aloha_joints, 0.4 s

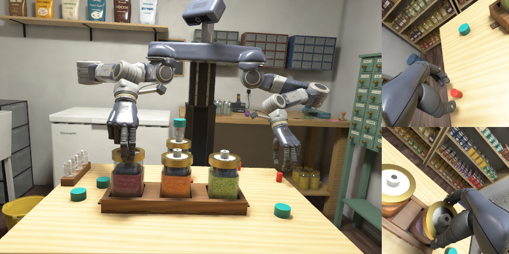R joints 55 87 -90 90 68 -59 34, 582 -255 974, -1 -1 -100, 99 10 -1, 83, tips 14 -5 125, 24 93 125, 6 94 125, -10 43 56, -22 42 51. L joints 79 76 -113 128 29 -69 77, 396 259 885, 0 -1 -100, -97 -23 1, 40, tips 15 -19 124, 23 -74 126, 6 -75 125, -10 -40 66, -21 -39 59. Torso joints 574. Base. Camera 1277 -132 1187, -98 6 -19, 5 100 5
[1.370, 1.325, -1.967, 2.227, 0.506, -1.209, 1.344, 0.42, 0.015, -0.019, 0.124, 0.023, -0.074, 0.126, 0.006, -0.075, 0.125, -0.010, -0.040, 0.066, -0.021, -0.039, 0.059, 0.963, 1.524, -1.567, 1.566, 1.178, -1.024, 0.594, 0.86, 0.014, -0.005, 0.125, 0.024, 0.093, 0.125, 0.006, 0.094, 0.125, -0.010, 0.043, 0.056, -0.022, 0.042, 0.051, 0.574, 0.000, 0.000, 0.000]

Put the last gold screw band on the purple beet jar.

[1.368, 1.332, -1.954, 2.231, 0.521, -1.214, 1.342, 0.42, 0.015, -0.019, 0.124, 0.023, -0.074, 0.126, 0.006, -0.075, 0.125, -0.010, -0.040, 0.065, -0.021, -0.039, 0.059, 0.749, 1.572, -1.612, 1.541, 0.933, -1.454, 1.472, 0.71, 0.016, 0.026, 0.127, 0.023, 0.074, 0.125, 0.006, 0.078, 0.124, -0.011, 0.043, 0.056, -0.022, 0.042, 0.051, 0.571, 0.000, 0.000, 0.000]
